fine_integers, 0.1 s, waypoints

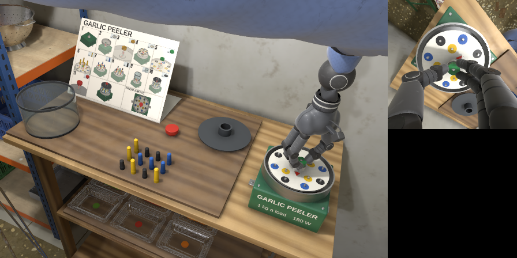R 800 -482 156, 0 0 -100, -87 49 0, 15, tips 0 -19 175, 15 17 177, -15 18 177. Camera 114 -702 752, 57 53 -63, 72 -69 7
80025,-48242,15646,-15784,27124,39,1453,0,-1935,17508,1517,1701,17671,-1517,1835,17698

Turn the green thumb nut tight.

79936,-48307,15768,-12737,28681,53,0,0,1952,15123,1517,-1200,16178,-1517,-1262,16203
